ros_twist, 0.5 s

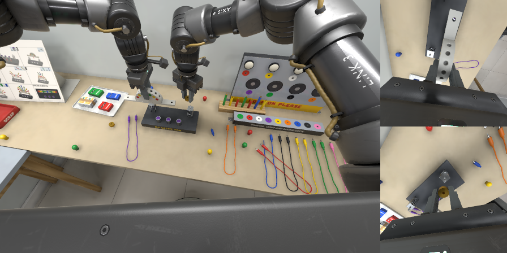R 571 -13 163, 0 1 -100, -65 -76 0, 25. L 564 147 201, 0 0 -100, -98 19 0, 25. Base. Camera 120 -4 641, 54 -2 -84, -4 -100 0

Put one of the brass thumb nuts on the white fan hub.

right_twist: {linear: {x: 0.001, y: 0.002, z: -0.001}, angular: {x: 0.00, y: 0.00, z: 0.00}}
right_gripper: {position: 0.000}
left_twist: {linear: {x: -0.001, y: 0.002, z: -0.001}, angular: {x: 0.00, y: 0.00, z: 0.00}}
left_gripper: {position: 0.000}
cmd_vel: {linear: {x: 0.000, y: 0.000}, angular: {z: -0.039}}
